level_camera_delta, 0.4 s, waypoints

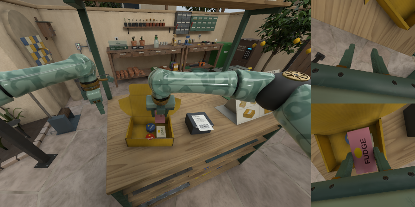R 18 341 364, 0 95 30, 100 -1 2, 47. L -268 333 395, 2 100 1, 48 0 -88, 39. Base. Head 0 37. Camera 514, 0 60 80, 100 0 0

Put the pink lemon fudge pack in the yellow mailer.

R396554500507502501497 L526492557505555481500 B500500500
